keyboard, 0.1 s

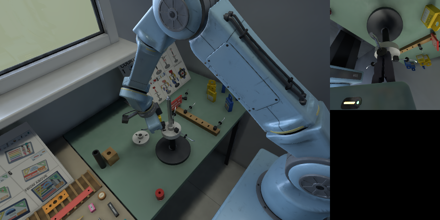R -75 549 496, 25 96 8, -31 1 95, 2. Base. Camera 738, -6 69 72, 100 8 0

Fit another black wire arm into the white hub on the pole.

> d1 f3 x2
